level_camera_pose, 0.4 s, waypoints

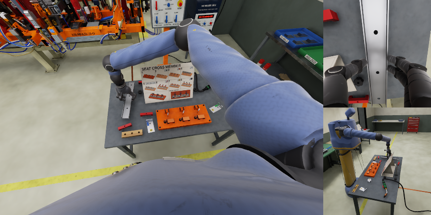R -276 779 566, 1 100 9, -99 0 11, 53, tips 0 -38 176, 15 35 178, -15 39 178. Base. Head -8 58. Camera 841, 0 85 52, 100 0 0
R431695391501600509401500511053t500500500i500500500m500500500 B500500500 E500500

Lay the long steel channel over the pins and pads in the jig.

R461685368498600506407500463038t500522494i500484496m500484496
